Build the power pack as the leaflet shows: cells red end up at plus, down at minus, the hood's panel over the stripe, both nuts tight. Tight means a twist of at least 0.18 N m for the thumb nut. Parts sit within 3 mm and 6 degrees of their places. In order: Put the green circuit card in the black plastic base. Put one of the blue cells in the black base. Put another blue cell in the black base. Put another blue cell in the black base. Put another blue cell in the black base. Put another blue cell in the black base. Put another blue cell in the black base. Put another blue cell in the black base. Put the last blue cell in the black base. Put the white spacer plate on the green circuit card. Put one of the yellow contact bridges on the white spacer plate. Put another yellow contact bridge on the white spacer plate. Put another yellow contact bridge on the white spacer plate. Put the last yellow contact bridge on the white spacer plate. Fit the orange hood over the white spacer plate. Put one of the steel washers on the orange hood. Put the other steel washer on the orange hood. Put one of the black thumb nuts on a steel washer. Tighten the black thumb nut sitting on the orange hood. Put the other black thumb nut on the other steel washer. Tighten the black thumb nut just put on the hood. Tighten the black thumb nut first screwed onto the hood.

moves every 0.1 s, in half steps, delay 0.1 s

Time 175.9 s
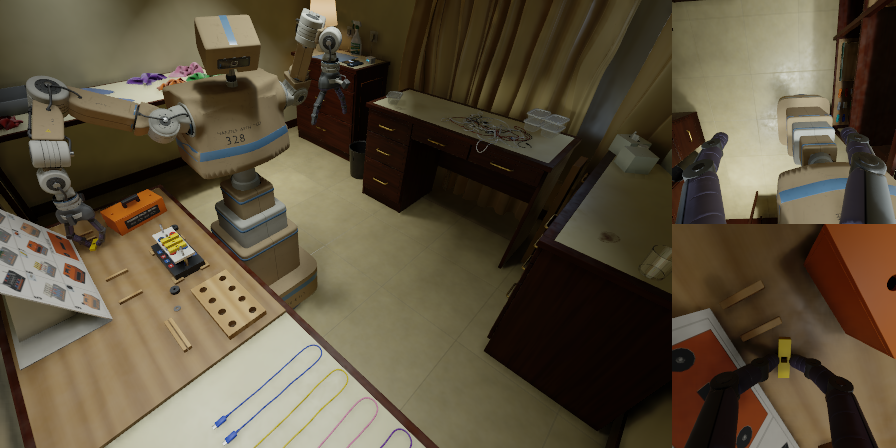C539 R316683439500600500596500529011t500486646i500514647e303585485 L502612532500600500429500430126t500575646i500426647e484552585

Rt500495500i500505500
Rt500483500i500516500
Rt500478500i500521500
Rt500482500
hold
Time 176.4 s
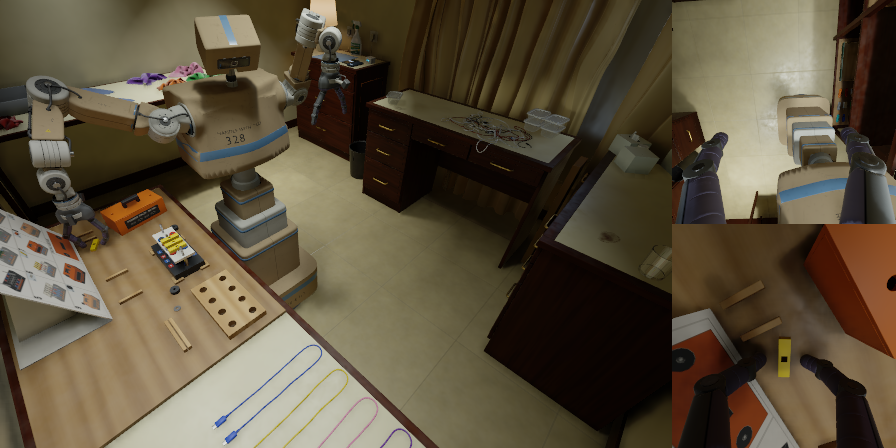C539 R316683439500600500596500529054t500464646i500535647e303585485 L502612532500600500429500430126t500575646i500426647e484552585

hold
R500494504
R500484504500494500500
R500474502500482500500
R500476502500460500500
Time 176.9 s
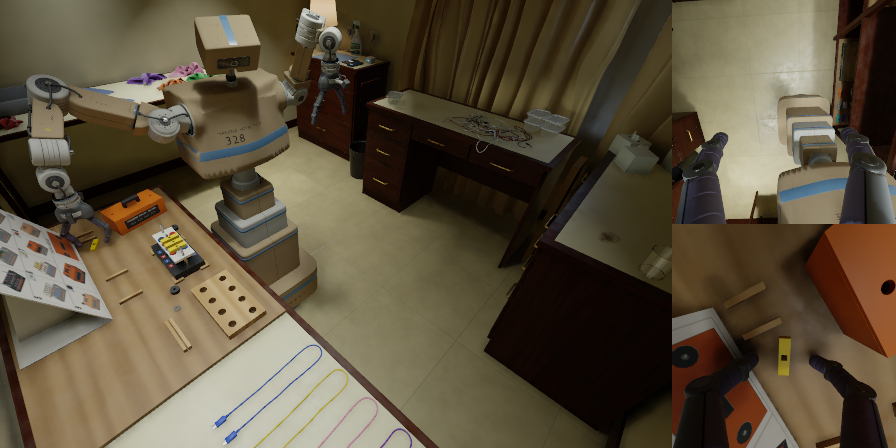C539 R316680439500600500594500534058t500462646i500537647e303583486 L502612532500600500429500430126t500575646i500426647e484552585

R500486502500440500500
R500492502500428500500
R500492502500426500500
R500492504500428500500
R502492504500428500500
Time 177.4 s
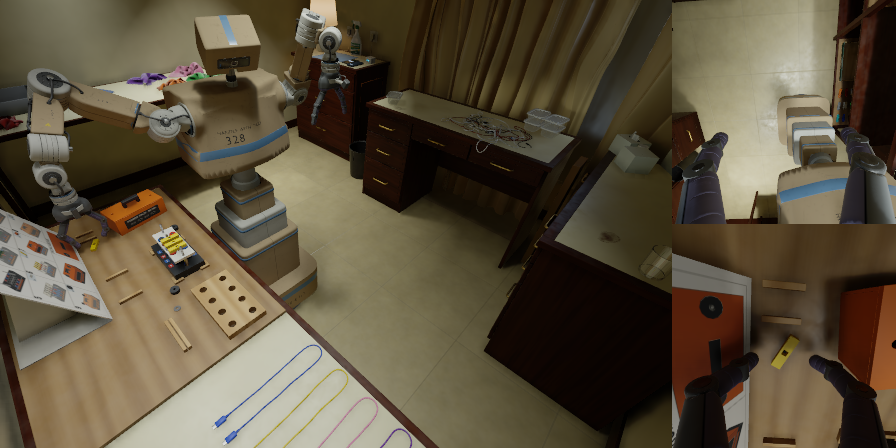C539 R316678439500600500556499583058t500462646i500537647e306579486 L502612532500600500429500430126t500575646i500426647e484552585

R500492504498428500500
R500492502498426500500
R500492502500426500500
R500492502500430500500
R500492504500438500500
